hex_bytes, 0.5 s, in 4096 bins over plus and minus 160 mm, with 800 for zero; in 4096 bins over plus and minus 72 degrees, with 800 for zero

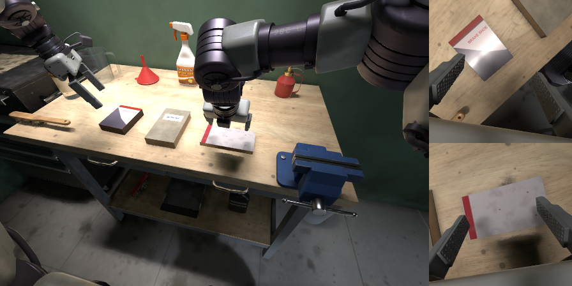R 45 365 448, 13 85 51, 97 0 -24, 104. L -367 303 516, 32 94 11, 34 0 -94, 104. Camera 1358, 0 71 71, 100 0 0

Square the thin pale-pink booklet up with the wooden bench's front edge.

84F80F51E80080780200080A7FF805800800800000
